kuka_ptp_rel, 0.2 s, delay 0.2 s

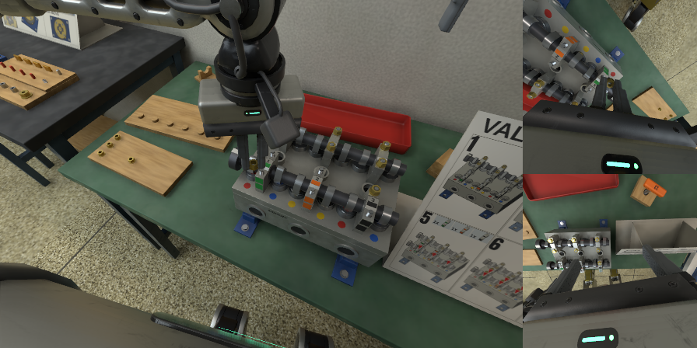R joints 128 33 -108 82 -60 99 -134, 468 -178 359, 0 0 -100, 0 -100 0, 110. L joints 102 34 -92 123 -79 89 109, 327 86 202, 0 1 -100, -34 94 0, 12. Torso joints 386. Base. Head 14 53. Camera 112 18 470, 58 15 -80, 25 -97 0

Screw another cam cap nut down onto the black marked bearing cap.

L: PTP_REL {A1 1.07, A2 -9.49, A3 0.76, A4 -6.34, A5 1.29, A6 -0.29, A7 7.54}
L: GRIP(0.0)
